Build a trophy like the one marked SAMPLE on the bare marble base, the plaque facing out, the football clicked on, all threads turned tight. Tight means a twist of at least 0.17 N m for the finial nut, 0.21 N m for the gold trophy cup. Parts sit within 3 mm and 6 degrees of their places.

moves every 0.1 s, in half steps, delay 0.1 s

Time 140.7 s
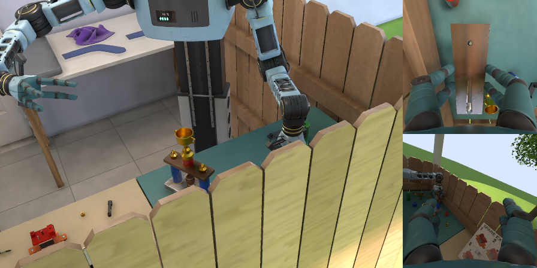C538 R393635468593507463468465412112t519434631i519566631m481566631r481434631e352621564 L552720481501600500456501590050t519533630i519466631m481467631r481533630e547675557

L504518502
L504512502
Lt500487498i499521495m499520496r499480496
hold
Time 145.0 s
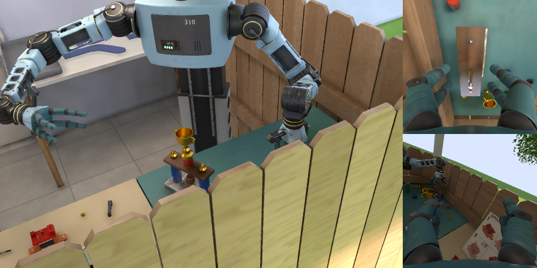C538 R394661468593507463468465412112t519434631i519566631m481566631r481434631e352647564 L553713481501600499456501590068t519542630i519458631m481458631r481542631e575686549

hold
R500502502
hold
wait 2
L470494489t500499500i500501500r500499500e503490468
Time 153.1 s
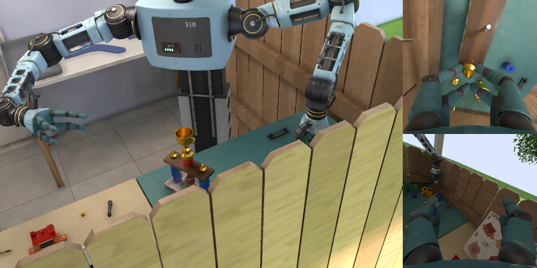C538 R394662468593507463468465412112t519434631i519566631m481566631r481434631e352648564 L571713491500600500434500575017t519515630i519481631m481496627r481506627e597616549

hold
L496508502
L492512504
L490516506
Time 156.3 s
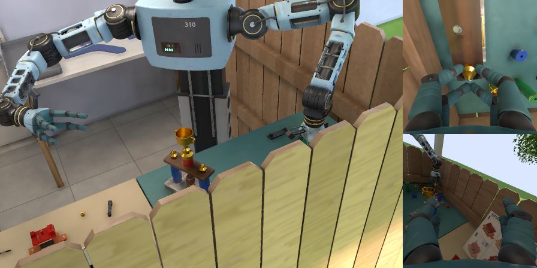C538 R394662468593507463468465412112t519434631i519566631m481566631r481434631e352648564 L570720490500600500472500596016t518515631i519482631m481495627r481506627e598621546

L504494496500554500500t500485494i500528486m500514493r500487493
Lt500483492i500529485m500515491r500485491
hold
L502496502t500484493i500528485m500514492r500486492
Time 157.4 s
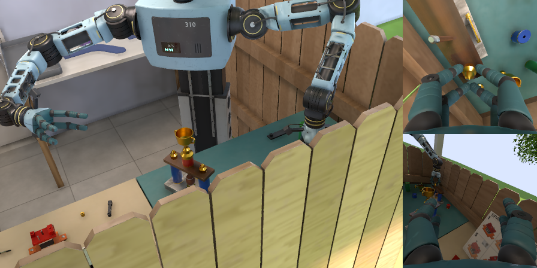C538 R394662468593507463468465412112t519434631i519566631m481566631r481434631e352648564 L570720489500600500501500600020t519517631i519481632m481493627r481507628e598622545

L482504498500496500500t500504500i500495500m500489503r500510503
L476502498500484500500i500499500m500490503r500509503
L476502500500466500500i500502500m500493502r500507502
L482502500500432500500i500502500
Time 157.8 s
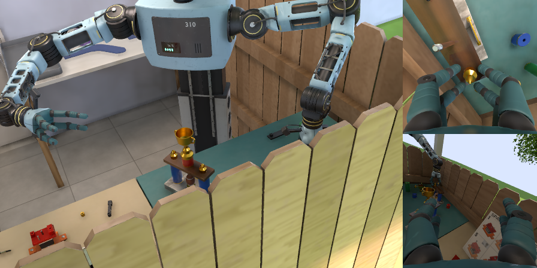C538 R394662468593507463468465412112t519434631i519566631m481566631r481434631e352648564 L567720488500600500499500600029t519522631i519476631m481483630r481517630e598624545

L490502502498402500500m500497501r500503501
L496502502498382500500
L500502502500374500500
L500500502500370500500
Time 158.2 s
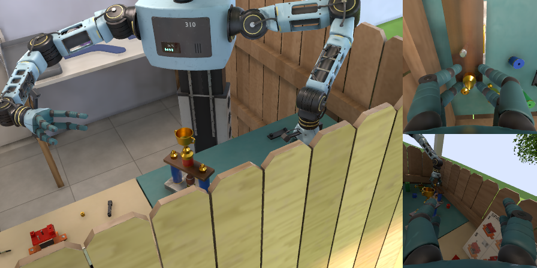C538 R394662468593507463468465412112t519434631i519566631m481566631r481434631e352648564 L565720488500600500454500589027t519522631i519478631m481479631r481521631e598625544

L500500502500368500500
L500502502500368500500
L500502502500368500500
L500502502498368500500
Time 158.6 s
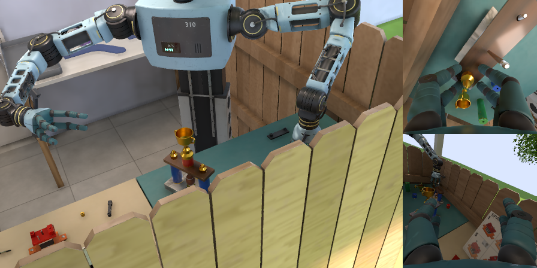C538 R394662468593507463468465412112t519434631i519566631m481566631r481434631e352648564 L565720488500600500406500534027t519522631i519478631m481479631r481521631e598625544

L500502502498370500500
L500502502500370500500
L500504498500374500500r500503501
L500504498502408500500
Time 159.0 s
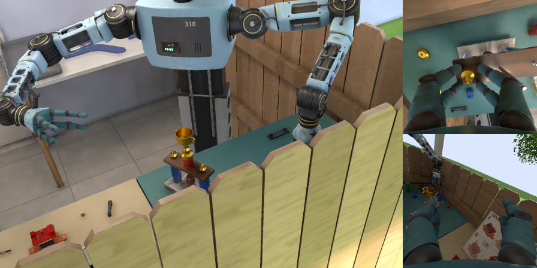C538 R394662469593507463468465412112t519434631i519566631m481566631r481434631e352648564 L565720489500600499407499462027t519521631i519478631m481479631r481520631e598624545

Lr500501500
hold
hold
hold
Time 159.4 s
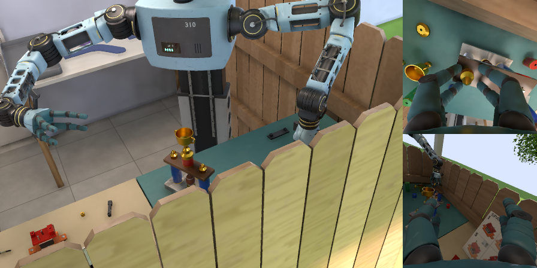C538 R394662468593507463468465412112t519434631i519566631m481566631r481434631e352648564 L565720488500600500429500429027t519522631i519478631m481479631r481521631e598625544

hold
Lt500495500i500505500m500505500r500495500
hold
Lt500495500i500505500m500505500r500495500
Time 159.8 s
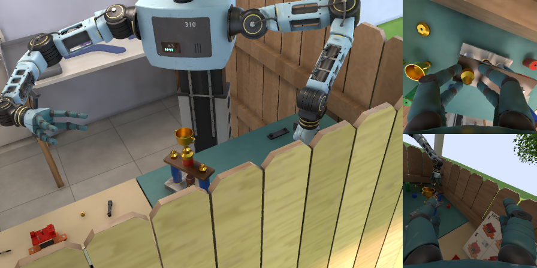C538 R394662468593507463468465412112t519434631i519566631m481566631r481434631e352648564 L565720488500600500430500429025t519521631i519479631m481480631r481521631e598625544

Lt500495500i500505500m500505500r500495500
Lt500495500i500505500m500505500r500495500
Lt500495500i500505500m500505500r500495500
Lt500495500i500499500m500505500r500495500
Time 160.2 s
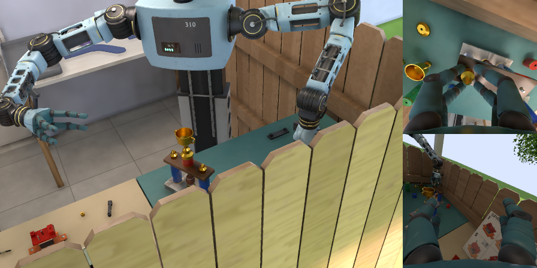C538 R394662468593507463468465412112t519434631i519566631m481566631r481434631e352648564 L565720488500600500430500429013t519514631i519485631m481486631r481514631e598625544

Lt500495500m500505500r500495500
Lt500495500m500505500r500495500
Lt500495500m500505500r500495500
L500500502500522500500t500495498i500509497m500507497r500493497
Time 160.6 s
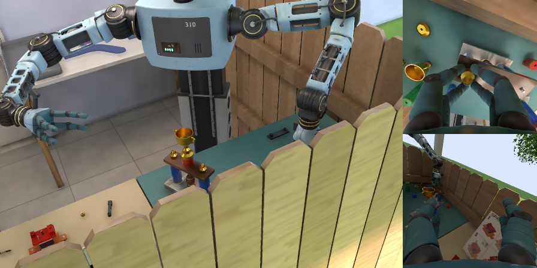C538 R394662468593507463468465412112t519434631i519566631m481566631r481434631e352648564 L565720488500600500430500429008t519508631i519484631m481492631r481509631e598625544

L500500502500564500500t500488493i500522491m500518490r500482490
L500502502500604500500t500486491i500525488m500521486r500478486e502504504
L498502504500628500500t500485491i500526485m500526483r500474483
L496500504498638500500t499485491i500526484m500529480r500470480
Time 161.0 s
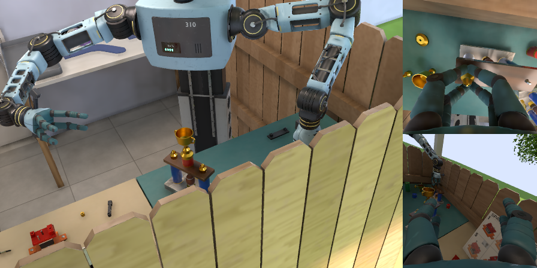C538 R394662468593507463468465412112t519434631i519566631m481566631r481434631e352648564 L566720488500600500413500451000t519500628i519493629m481495630r481505630e598625544

L498500502498640500500t499482488i500530479m500533475r500467475
L498500502500640500500t500480486i500534475m500536471r500464471
L500502500500640500500t500478484i500537470m500539467r500461466
L500502498500640500500t500476482i500539467m500540464r500460463
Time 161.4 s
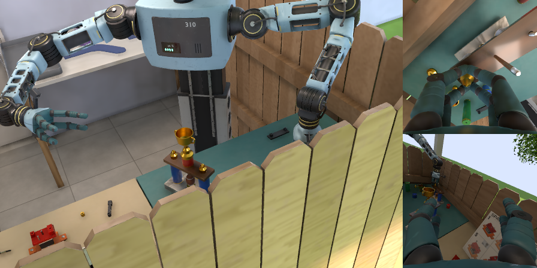C538 R394662469593507463468465412112t519434631i519566631m481566631r481434631e352648564 L565720489500600500404500526000t519500628i519492629m481496630r481505630e598625545

L500502498500640500500
L498500496500640500500
L496500496500640502500
L494500496500640502500m500539464
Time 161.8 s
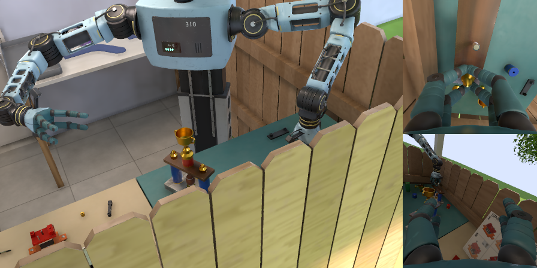C538 R394662469593507464468465412112t519434631i519566631m481566631r481434631e352649564 L566720489500600500451500587000t519500628i519491630m481496630r481505630e598625544

L494500498500640502500
L492500498498640500500
L492500500498640500500
L492500502500640500500
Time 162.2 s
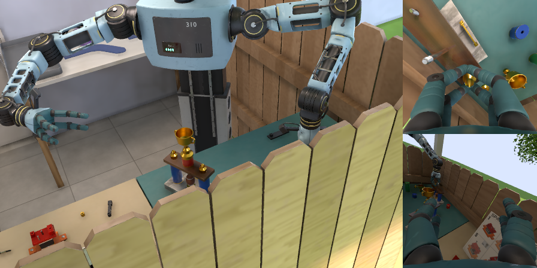C538 R394662468593507463468465412112t519434631i519566631m481566631r481434631e352649564 L566720488500600500527500596000t519500628i519491630m481496629r481505630e598624544

L492500504500640500500m500537466r500461464
L494500504500640500500
L496500504500640500500
L496500504500640500500r500460463
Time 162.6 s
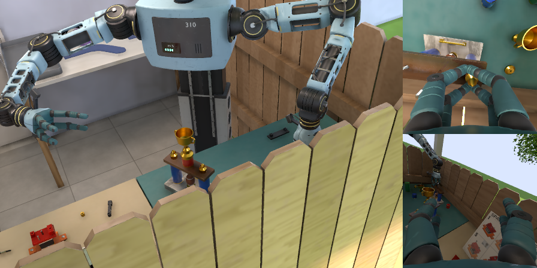C538 R394662468593507463468465412112t519434631i519566631m481566631r481434631e352648564 L566720488500600500588500548000t519500628i519491630m481498629r481505630e598624544

L498500502500640500500
L500502502500640500500
L502502500500638500500r500459462
L502502498498638500500m500538465
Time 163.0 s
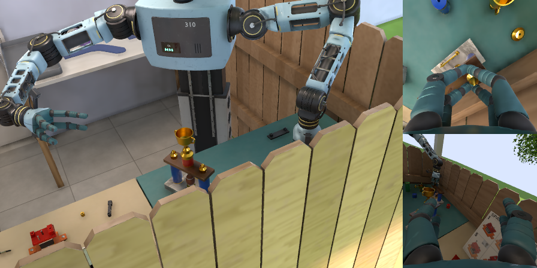C538 R393662469593507463468465412112t519434631i519566631m481566631r481434631e352648564 L565720489500600500596500471000t519500627i519491630m481497629r481506631e598624544

L502502498498640500500
L502502496498640500500t499477483
L500504496500640500500
L498504496500640500500
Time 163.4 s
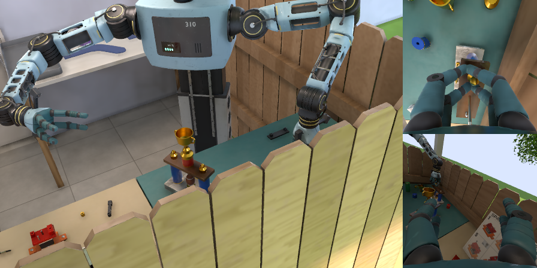C538 R394662469593507464468465412112t519434631i519566631m481566631r481434631e352649564 L565720489500600500548500412000t520499627i519491630m481497629r481506631e598623544

L494504496498640500500i500540466e502506502
L492502496498618500500
L490502496498576502500
Lt499481486i500538470m500535469r500461466
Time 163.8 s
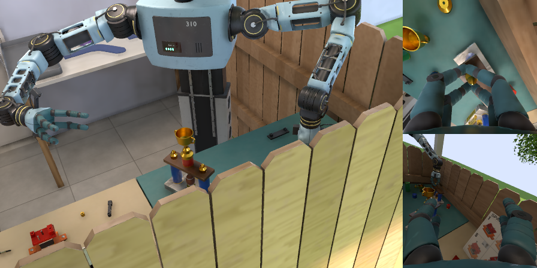C538 R394662468593507464468465412112t519434631i519566631m481566631r481434631e352648564 L567720489500600500474500404000t520498626i519490630m481497629r481506631e598624544

Lt499483487i500537469m500536467r500460464
Lt498481486i500539466m500538465r500459462
L492502504500500500500
hold
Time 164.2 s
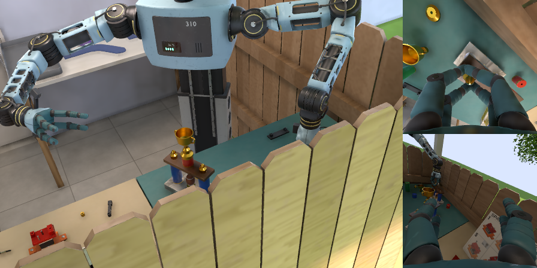C538 R394662468593507463468465412112t519434631i519566631m481566631r481434631e352648564 L566720488500600500458500409000t520496625i519492630m481497629r481506631e598624544

Li500539467
L492502504500496500500t499482487m500537466r500459463
L492504504500484502500t499490493i500532478m500529477r500467475
L492504504500464502500t499505502i500512494m500508494r500489492
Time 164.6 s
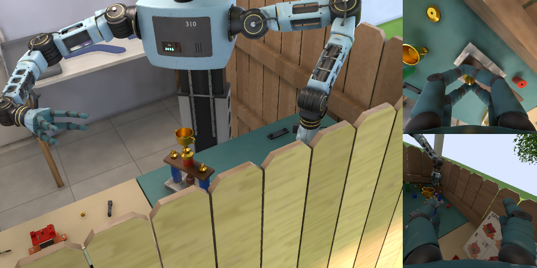C538 R394662468593507463468465412112t519434631i519566631m481566631r481434631e352648564 L566720488500600500459500409000t520496625i519491630m481497629r481506631e598624544

L492504504500428502500t499517506i500496501m500491502r500506500
L490504502500392500500t499518506i500493501m500489502r500508500
L490506502500368500500t499518506i500494501r500507501
L490508500500358502500t499517506
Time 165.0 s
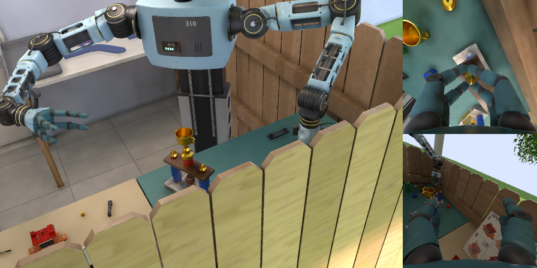C538 R394662469593507463468465412112t519434631i519566631m481566631r481434631e352648564 L566719488501600500499500400002t520505627i519487631m481489630r481511630e598624544

L492508500500354502500t498514505
L496504500500354502500t498508502
L500502502500354500500
L502500504500356500500t500498499
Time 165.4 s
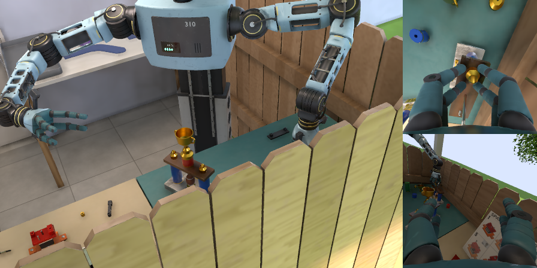C538 R393662468593507463468465412112t519434631i519566631m481566631r481434631e352648564 L565720488500600500572500431020t518522633i519485631m481486631r481514631e598625544

L502502504500356500500t501494499
L500502502500356500500t501493499
L500502502500354500500
L500502502500354500500
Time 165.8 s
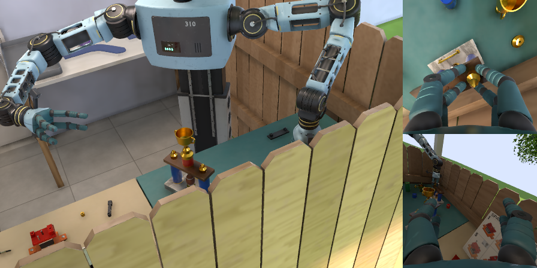C538 R394662468593507463468465412112t519434631i519566631m481566631r481434631e352648564 L565720488500600500600500505014t518516632i519485631m481485631r481514631e598625544

L500502504500354500500r500501500
L498502506500356500500
L498500506500356500500
L496500504498356500500
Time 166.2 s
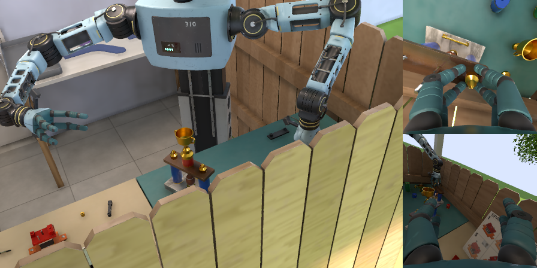C538 R394662468593507463468465412112t519434631i519566631m481566631r481434631e352648564 L566720488500600500564500577013t519515632i519485631m481485631r481515631e598625544

L496500502498356500500
L498502502500356500500
L500502502500356502500
L502502504500354502500m500503499
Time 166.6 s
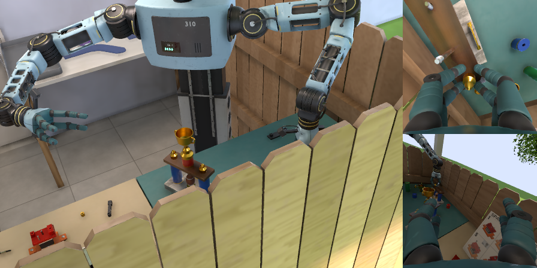C538 R394662468593507463468465412112t519434631i519566631m481566631r481434631e352648564 L565720488500600500488500599013t519515632i519485631m481483632r481515631e598625544

L500502504500354500500
L500502504500356500500m500504499
L498500502500356500500m500504499
L498500502500356500500m500504499
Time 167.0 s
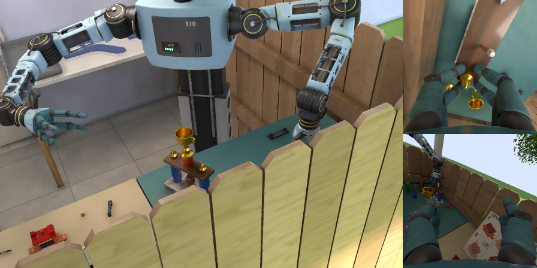C538 R394662468593507463468465412112t519434631i519566631m481566631r481434631e352648564 L565720488500600500419499559013t519515632i519485631m481484631r481515631e598625544

L498500502500356500500m500503499
L500502502500356498500
L500502502500356498500m500499500
L500502504500362500500
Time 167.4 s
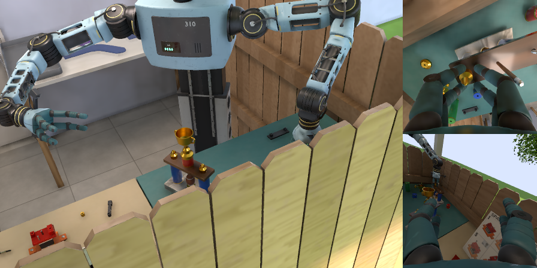C538 R394662468593507463468465412112t519434631i519566631m481566631r481434631e352648564 L565720488500600500402500482013t519514631i519485631m481487630r481515631e598625544

L500502504500400500500
L498502506500444500500
hold
hold
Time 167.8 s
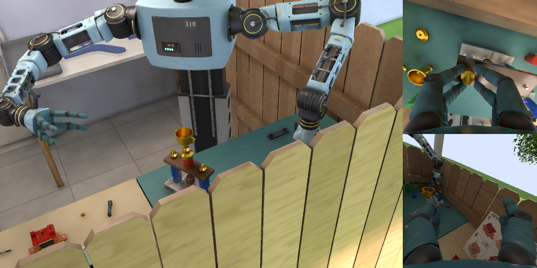C538 R394662468593507463468465412112t519434631i519566631m481566631r481434631e352648564 L566720488500600500425500434013t519514631i519485631m481486631r481515631e598625544

hold
Li500501500
Lt500494499i500499500m500504500r500495500
hold
Lt500494500m500504500r500495500
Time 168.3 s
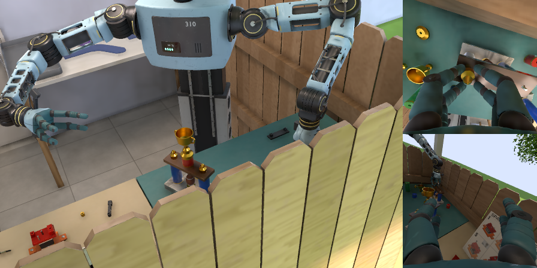C538 R394662468593507463468465412112t519434631i519566631m481566631r481434631e352648564 L565720488500600500426500433012t519513631i519485631m481486631r481514631e598625544

Lt500500501m500504500r500495500
Lt500501500m500504500r500495500
Lm500504500r500495500
Lm500504500r500496500
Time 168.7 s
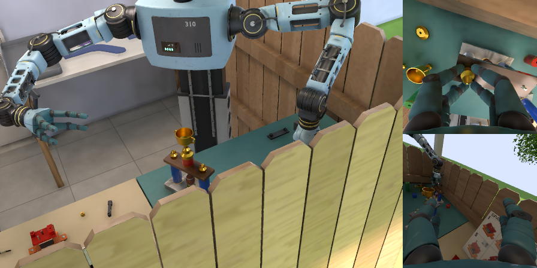C538 R394662468593507463468465412112t519434631i519566631m481566631r481434631e352648564 L565720488500600500426500433011t519510632i519483631m481491631r481508631e598625544

Lt500492497i500510497m500509496r500491496
Lt500480490i500528486m500526484r500474483
Lt500471481i500542470m500538467r500462466
L498500504500524500500t500473480i500541467m500540463r500460462e502504506
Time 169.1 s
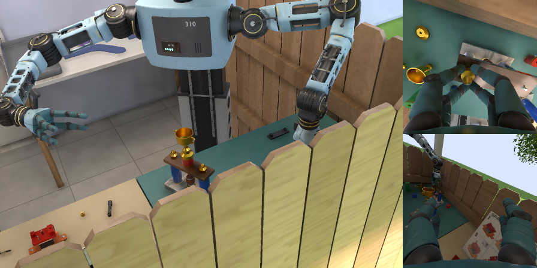C538 R394662468593507463468465412112t519434631i519566631m481566631r481434631e352648564 L566720488500600500426500433002t519505629i519487630m481494630r481505631e598625544

L496500504500566500500t500477484i500537470r500460463
L496500504500604500500m500540464
L496500504500628500500t499504504i500499502m500501501r500500501
L496500504500638500500i500499502
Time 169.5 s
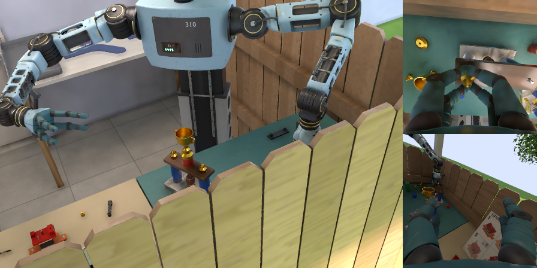C538 R394662468593507463468465412112t519434631i519566631m481566631r481434631e352648564 L566720488500600500410500456000t519498626i519492628m481495630r481504630e598626545

L496500506500640500500t499506505i500501502
L498500504500642500500i500502501
L500500504500640500500i500505500
L500502502500640500500i500507499
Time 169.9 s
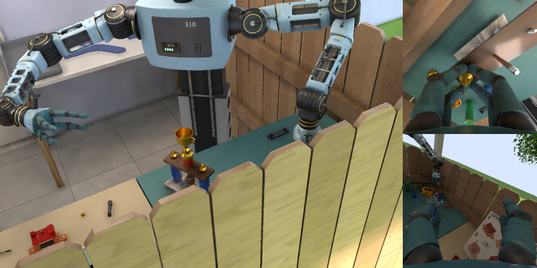C538 R394662468593507463468465412112t519434631i519566631m481566631r481434631e352648564 L565720488500600500405500531000t518504631i519489632m481494632r481507632e598625544

L500502500500634502500t500491496i500515493m500515493r500484492
L498502498500598502500t500481488i500529481m500529481r500469480
L498500496498556502500t500474482i500537471m500537470r500461469
Lt500472480i500540466m500540464r500458463
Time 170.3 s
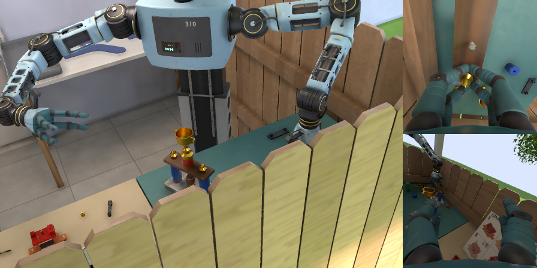C538 R394662469593507464468465412112t519434631i519566631m481566631r481434631e352648564 L566720489500600501450500587000t518503630i519493631m481496631r481506632e598625544

L494500498t500473479i500541463m500540462r500457460
Lt500478484i500535472m500534471r500463469
L492500498500500500500t500484489i500527480m500527479r500470478
Lt500480485i500533473m500533473r500465471
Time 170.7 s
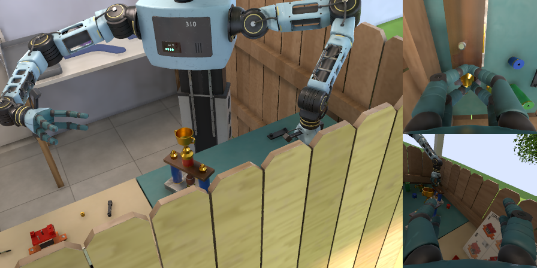C538 R394662468593507464468465412112t519434631i519566631m481566631r481434631e352648564 L566720489500600500459500591000t518502629i519493631m481497630r481506631e598625545

Lt500473479i500540462m500540461r500458459
Li500540463
L496500502500500500500r500457460
Li500541464
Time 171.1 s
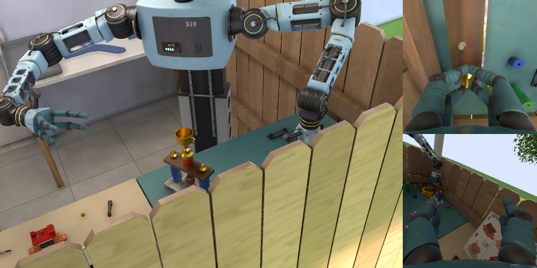C538 R394662468593507463468465412112t519434631i519566631m481566631r481434631e352648564 L566720489500600500459500591000t518502628i519493630m481496630r481505631e598625544

Lm500541462
Li500540464m500540462r500458460
Lt500474480m500539462r500459460
Lt500475480i500539464
Lt500481485i500533472m500532470r500465469
Lt501498496i500513490m500512489r500486488
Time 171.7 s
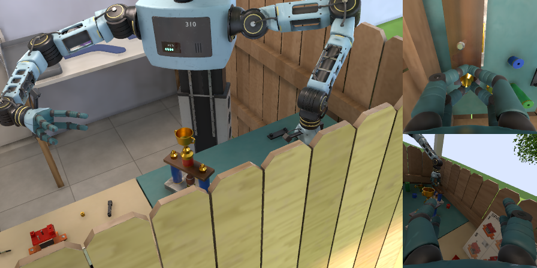C538 R394662468593507463468465412112t519434631i519566631m481566631r481434631e352648564 L566720489500600501460499591000t518502628i519493630m481497630r481505631e598625544

Lt501516502i500490500m500487500r500511499
Lt500520503i500483502m500481502r500518501
Lm500481503
Lt500507501i500490502m500485503r500510501
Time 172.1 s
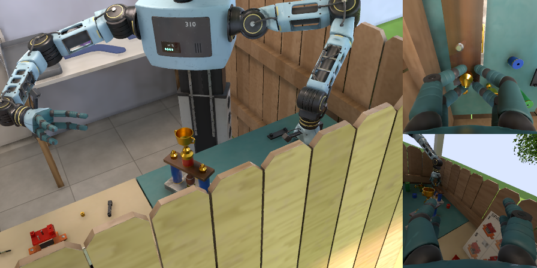C538 R394662468593507463468465412112t519434631i519566631m481566631r481434631e352648564 L566720489500600501460499591018t519518630i519484630m481486629r481516630e598625544

L500502500i500497501r500503501
Lt500499501i500501501m500500501r500499501
L502500498t500498500i500502500m500503500r500498500
L502500494498500500500t500498500m500504500r500498500
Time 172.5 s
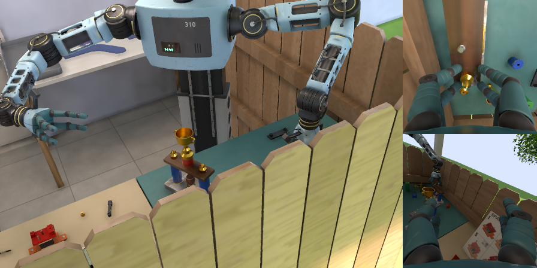C538 R394662468593507463468465412112t519434631i519566631m481566631r481434631e352648564 L566720489500600501459499591027t519522631i519479631m481477631r481522631e598625544

L502500492498488500500t500498500i500502500r500498500
L502500494498472500500m500502500
L500500498500444500500
L500500502500416500500t500499500m500501500r500499500
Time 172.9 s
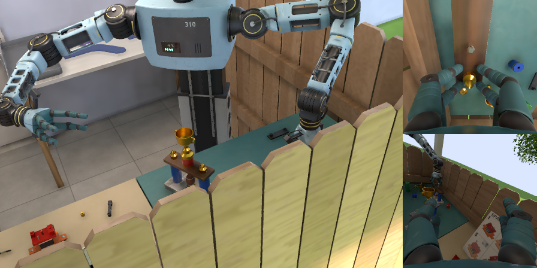C538 R394662468593507463468465412112t519434631i519566631m481566631r481434631e352648564 L566720487500600500451500587023t519520631i519481631m481480631r481520631e598625544

L500502502500394500500i500501500m500501500
L500502502500382500500t500499500m500501500r500499500
L500502502500378500500m500501500
L500502502500378500500
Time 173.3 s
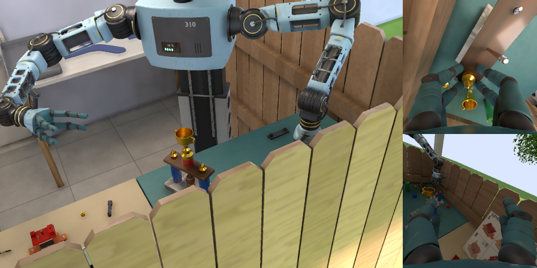C538 R394662468593507463468465412112t519434631i519566631m481566631r481434631e352648564 L566720487500600500411500546021t519519631i519481631m481481631r481519631e598626544

L500502502500378500500
L500500502500378500500
L500500502500378500500
L500502500500378500500
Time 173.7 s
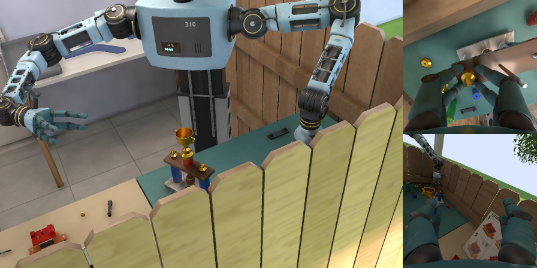C538 R394662469593507463468465412112t519434631i519566631m481566631r481434631e352648564 L566720487499600500402499479020t519518631i519482631m481482631r481518631e598625544

L500502500500404498500
L500502502500442498500
hold
hold
